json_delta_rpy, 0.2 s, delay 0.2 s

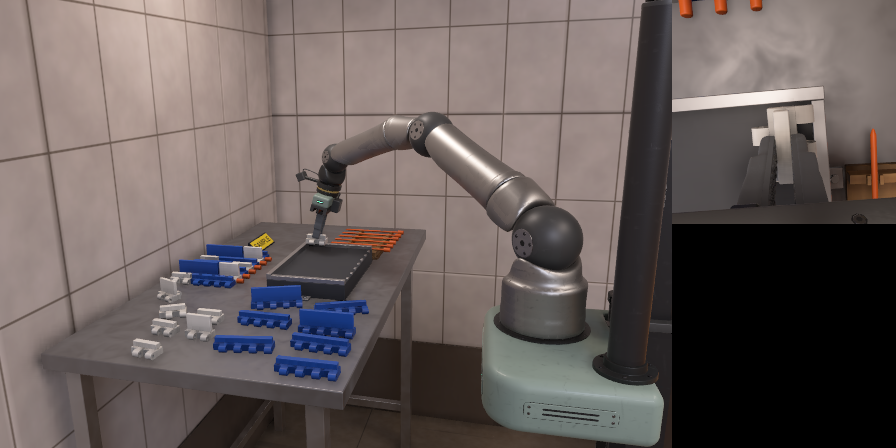R 602 -486 89, 27 -1 -96, -3 -100 0, 11. Base. Camera 149 1017 507, 25 -94 -24, -97 -25 -2

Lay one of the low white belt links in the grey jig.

{"arm": {"position": {"x": 0.9, "y": 0.5, "z": -4.3}, "rotation": {"roll": 0.6, "pitch": 0.6, "yaw": 0.0}, "grip": 0.00}}
